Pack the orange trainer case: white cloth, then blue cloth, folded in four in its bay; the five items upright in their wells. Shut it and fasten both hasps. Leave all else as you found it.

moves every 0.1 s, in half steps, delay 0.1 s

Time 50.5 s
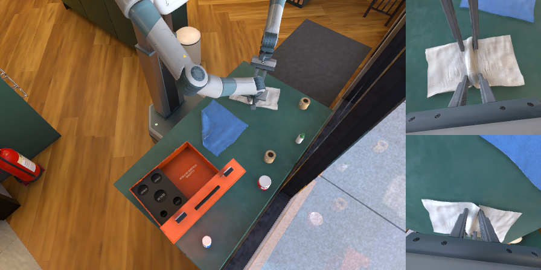C561 R569776459513591539405500532030e489675408 L576776481486591461405500533028e597676582

R496508501498500499490 L497508503501500498490
R496508499500500500490 L497508503502500501491
R496508499500500500494 L497508503502500501493
R496508499499500502494 L497508503502500501494
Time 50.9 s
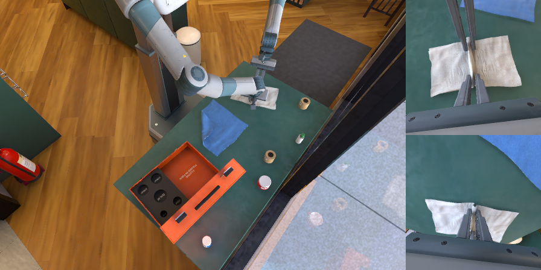C561 R569776459514591539405500532006e488675408 L576776481487591461406500533011e597676582

L497508503502500499494
L497508503502500499494
L497508503502500501495
R496508499500500500490
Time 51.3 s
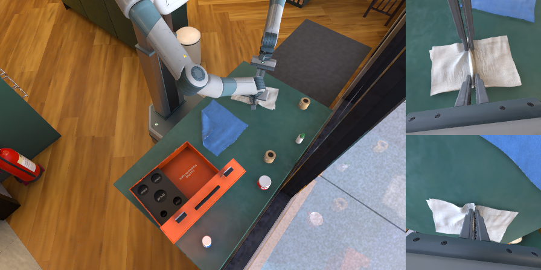C561 R569776459513591539405500532005e489675408 L576776481487591461406500533011e597676582

hold
hold
hold
hold
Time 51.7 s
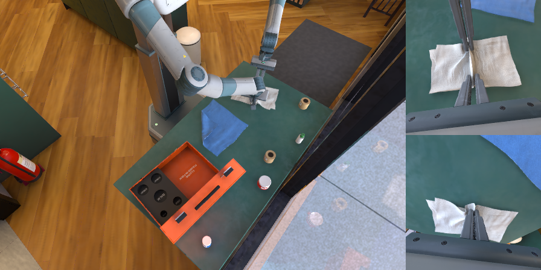C561 R569776459513591539405500532003e489675408 L576776481486591461406500533011e597676582

hold
R493494496 L496496501
R490478491498502501500 L493480496
R486448484498504501500 L489450489501502498500
R480416476498506499500e483440448 L485418479501504498500
R473396470500506500500e473432439 L479394471501506498500
